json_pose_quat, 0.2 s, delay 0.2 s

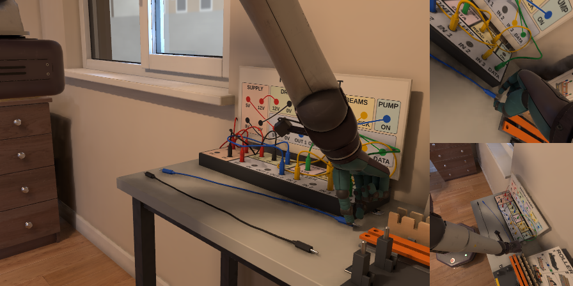R 546 -358 27, 0 -14 -99, 100 1 0, 9, tips 15 30 124, 15 63 125, 6 44 75, -10 40 66, -22 39 60. Base. Camera -98 -701 332, 64 73 -25, 75 -66 1
{"arm": {"position": [0.546, -0.358, 0.027], "rotation": [0.048, 0.703, 0.707, -0.049], "gripper": 0.009, "thumb": [0.015, 0.030, 0.124], "index": [0.015, 0.063, 0.125], "middle": [0.006, 0.044, 0.075], "ring": [-0.010, 0.040, 0.066], "little": [-0.022, 0.039, 0.060]}, "base": [0.000, 0.000, 0.000]}

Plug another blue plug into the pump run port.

{"arm": {"position": [0.541, -0.358, 0.017], "index": [0.015, 0.064, 0.125], "little": [-0.021, 0.039, 0.059]}}
